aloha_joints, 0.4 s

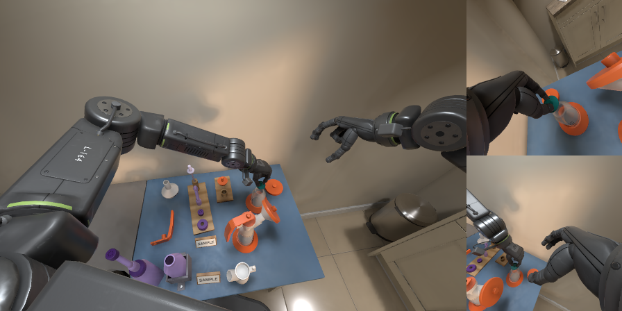R joints 72 61 -64 119 86 -55 39, 484 -121 398, -14 44 -89, 90 42 7, 59, tips 13 3 105, 20 75 105, 6 75 105, -8 34 55, -18 33 50. L joints 85 27 -117 95 66 -25 32, 503 7 159, -7 -5 -100, -61 79 0, 2, tips 13 -29 105, 14 -49 106, 6 -38 52, -9 -36 47, -18 -35 43. Torso joints 919. Base. Camera 130 18 726, 63 16 -76, 24 -97 0
[1.483, 0.480, -2.050, 1.653, 1.152, -0.437, 0.558, 0.02, 0.013, -0.029, 0.105, 0.014, -0.049, 0.106, 0.006, -0.038, 0.052, -0.009, -0.036, 0.047, -0.018, -0.035, 0.043, 1.263, 1.063, -1.115, 2.074, 1.504, -0.964, 0.684, 0.74, 0.013, 0.003, 0.105, 0.020, 0.075, 0.105, 0.006, 0.075, 0.105, -0.008, 0.034, 0.055, -0.018, 0.033, 0.050, 0.919, 0.000, 0.000, 0.000]

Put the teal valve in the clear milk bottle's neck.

[1.412, 0.483, -2.027, 1.633, 1.015, -0.426, 0.617, 0.00, 0.015, -0.037, 0.102, 0.015, -0.040, 0.102, 0.006, -0.038, 0.052, -0.009, -0.035, 0.047, -0.018, -0.035, 0.043, 1.263, 1.063, -1.116, 2.073, 1.503, -0.964, 0.685, 0.74, 0.013, 0.003, 0.105, 0.020, 0.075, 0.105, 0.006, 0.075, 0.105, -0.008, 0.034, 0.056, -0.018, 0.033, 0.050, 0.919, 0.000, 0.000, 0.000]
